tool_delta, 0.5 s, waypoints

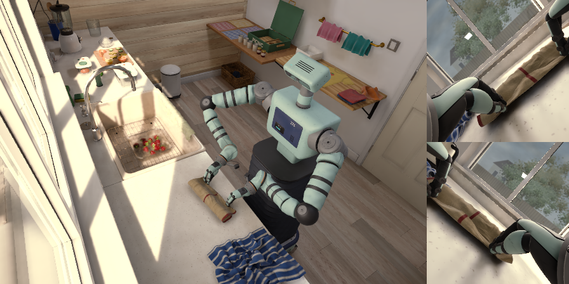R 35 1131 940, -30 86 -42, -68 -50 -53, 0, tips 12 36 105, 18 41 105, 3 42 107. L 136 1130 809, -48 86 -19, 69 50 53, 0, tips 12 -35 105, 18 -42 105, 4 -42 105. Base. Camera 2063, 4 67 74, 100 -6 0

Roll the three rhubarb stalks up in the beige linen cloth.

R500492497504500501500t503526489i498485493m501490495 L499508498496500500500t502476489i498516492m499507496 B500500500
